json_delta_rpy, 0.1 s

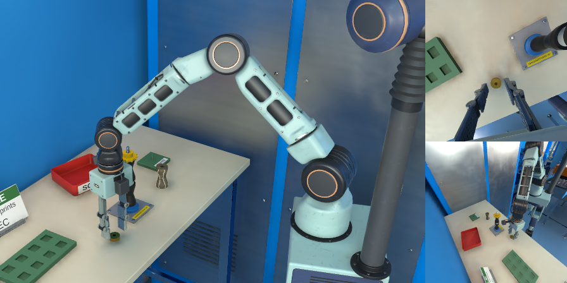R 562 -7 894, 0 1 -100, -51 -86 0, 45. Base. Camera 133 1187 1865, 13 -86 -49, -99 -17 4

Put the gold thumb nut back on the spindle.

{"arm": {"position": {"x": 0.0, "y": -0.1, "z": -4.3}, "rotation": {"roll": 0.0, "pitch": 0.2, "yaw": 0.0}, "grip": 0.29}}
